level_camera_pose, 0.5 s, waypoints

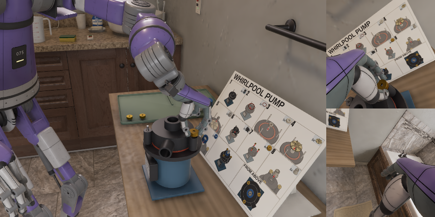R -287 374 400, 0 100 0, 89 0 -45, 96, tips 15 -12 123, 21 106 124, 4 106 125, -13 107 122. L 84 392 646, 0 100 0, -91 0 -42, 18, tips 15 -28 124, 23 -62 125, 6 -62 124, -10 -40 63. Base. Camera 596, 0 45 89, 100 -1 0
R428594350500600500589500455096t500500500i500500500m500500500r500500500 L521598412500600500409500458018t500500500i500500500m500500500r500500500 B500500500

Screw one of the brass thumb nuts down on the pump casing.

L521598412500600500416499555003t501481494i499511497m499506498r500500495
